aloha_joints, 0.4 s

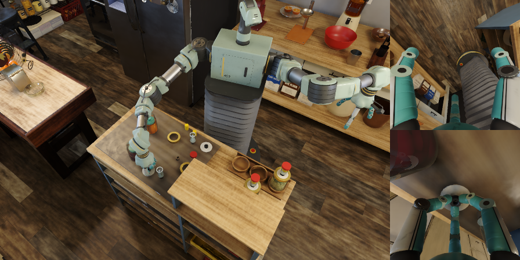R joints 74 29 -77 51 108 -103 -34, 633 -300 30, 0 0 -100, 6 100 0, 15, tips 0 -15 146, 15 9 146, -13 7 146. L joints 115 20 77 114 -82 -101 60, 164 586 281, 0 0 -100, 96 -27 0, 142, tips 0 82 147, 71 -41 147, -71 -41 147. Torso joints 384. Base. Camera 1181 175 1221, -58 -22 -79, -34 94 -1
[2.014, 0.357, 1.341, 1.983, -1.426, -1.767, 1.050, 1.00, 0.000, 0.082, 0.147, 0.071, -0.041, 0.147, -0.071, -0.041, 0.147, 1.284, 0.514, -1.336, 0.894, 1.879, -1.791, -0.589, 0.11, 0.000, -0.015, 0.146, 0.015, 0.009, 0.146, -0.013, 0.007, 0.146, 0.384, 0.000, 0.000, 0.000]

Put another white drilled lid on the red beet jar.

[2.015, 0.359, 1.340, 1.984, -1.426, -1.767, 1.048, 1.00, 0.000, 0.082, 0.147, 0.071, -0.041, 0.147, -0.071, -0.041, 0.147, 1.324, 0.539, -1.337, 0.947, 1.928, -1.855, -0.533, 0.00, 0.000, -0.004, 0.141, 0.000, 0.000, 0.138, 0.002, -0.001, 0.137, 0.384, 0.000, 0.000, 0.000]
